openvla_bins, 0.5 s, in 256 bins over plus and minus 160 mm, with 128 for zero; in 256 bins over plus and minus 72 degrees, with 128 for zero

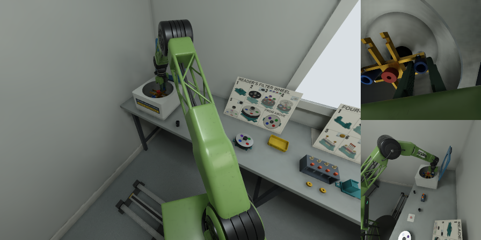R -143 -252 1183, 0 69 72, 53 -61 59, 28. Base. Head -12 46. Camera 794, 0 -69 -72

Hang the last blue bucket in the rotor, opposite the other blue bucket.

128 129 129 128 128 128 44 128 128 128 128 128
